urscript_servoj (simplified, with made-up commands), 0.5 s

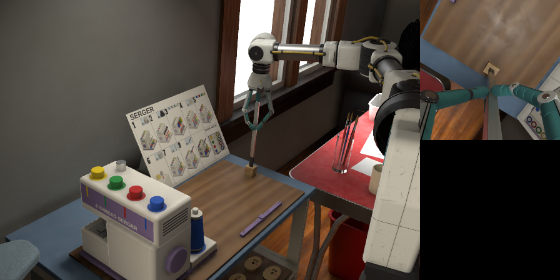R joints 94 79 -99 84 91 -85 16, 494 -648 992, 0 0 -100, 98 -19 0, 4, tips 0 -8 200, 7 4 200, -8 4 200. Torso joints 426. Base. Camera 67 786 1668, 35 -83 -44, -91 -41 4
servoj([1.6493, 1.3705, -1.7270, 1.4583, 1.5890, -1.4845, 0.2783])
rq_move(249)
set_thumb([0.000, -0.008, 0.200])
set_index([0.007, 0.004, 0.200])
set_middle([-0.008, 0.004, 0.200])
set_torso([0.426])
set_base([0.000, 0.000, 0.0000])

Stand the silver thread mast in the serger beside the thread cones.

servoj([1.7963, 1.3452, -1.6319, 1.5746, 1.6150, -1.7199, 0.4327])
rq_move(234)
set_thumb([0.000, -0.002, 0.198])
set_index([-0.019, -0.003, 0.189])
set_middle([0.019, -0.003, 0.189])
set_torso([0.428])
